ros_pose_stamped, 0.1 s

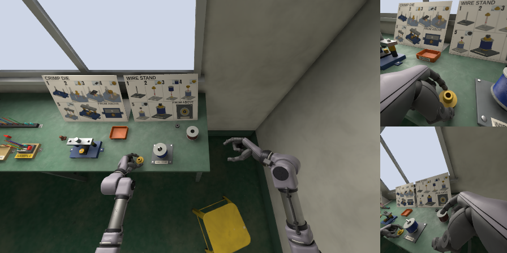R 440 -172 232, -7 82 -57, 100 9 0, 36, tips 15 11 124, 24 82 126, 5 44 74, -11 40 66, -27 38 59. L 456 301 12, 32 -50 -81, -79 -61 6, 25, tips 16 -18 125, 23 -72 125, 5 -43 71, -11 -40 63, -27 -37 57. Base. Head 0 62. Camera 224 0 872, 47 0 -88, 0 -100 0
right_pose: {position: {x: 0.4405, y: -0.1721, z: 0.2315}, orientation: {x: -0.599, y: -0.654, z: -0.312, w: 0.341}}
right_gripper: {position: 0.0361}
right_thumb: {thumb_x: 0.0148, thumb_y: 0.0115, thumb_z: 0.1243}
right_index: {index_x: 0.0236, index_y: 0.0816, index_z: 0.1259}
right_middle: {middle_x: 0.0050, middle_y: 0.0436, middle_z: 0.0744}
right_ring: {ring_x: -0.0113, ring_y: 0.0402, ring_z: 0.0662}
right_little: {little_x: -0.0270, little_y: 0.0375, little_z: 0.0594}
left_pose: {position: {x: 0.4562, y: 0.3011, z: 0.0123}, orientation: {x: 0.856, y: -0.413, z: 0.263, w: 0.163}}
left_gripper: {position: 0.0246}
left_thumb: {thumb_x: 0.0158, thumb_y: -0.0181, thumb_z: 0.1246}
left_index: {index_x: 0.0227, index_y: -0.0720, index_z: 0.1254}
left_middle: {middle_x: 0.0050, middle_y: -0.0435, middle_z: 0.0709}
left_ring: {ring_x: -0.0114, ring_y: -0.0402, ring_z: 0.0630}
left_little: {little_x: -0.0271, little_y: -0.0375, little_z: 0.0568}
base: {forward: 0.0000, left: 0.0000, turn_left: 0.000}
head: {pan: 0.001, tilt: 1.082}

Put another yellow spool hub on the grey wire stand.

right_pose: {position: {x: 0.4404, y: -0.1720, z: 0.2314}, orientation: {x: -0.599, y: -0.654, z: -0.312, w: 0.341}}
right_gripper: {position: 0.0363}
right_thumb: {thumb_x: 0.0147, thumb_y: 0.0113, thumb_z: 0.1243}
right_index: {index_x: 0.0237, index_y: 0.0817, index_z: 0.1259}
right_middle: {middle_x: 0.0050, middle_y: 0.0435, middle_z: 0.0752}
right_little: {little_x: -0.0270, little_y: 0.0375, little_z: 0.0588}
left_pose: {position: {x: 0.4562, y: 0.3011, z: 0.0223}, orientation: {x: 0.857, y: -0.413, z: 0.263, w: 0.162}}
left_gripper: {position: 0.0091}
left_thumb: {thumb_x: 0.0148, thumb_y: -0.0261, thumb_z: 0.1235}
left_index: {index_x: 0.0228, index_y: -0.0659, index_z: 0.1245}
left_middle: {middle_x: 0.0050, middle_y: -0.0435, middle_z: 0.0679}
left_ring: {ring_x: -0.0114, ring_y: -0.0402, ring_z: 0.0606}
left_little: {little_x: -0.0271, little_y: -0.0375, little_z: 0.0548}
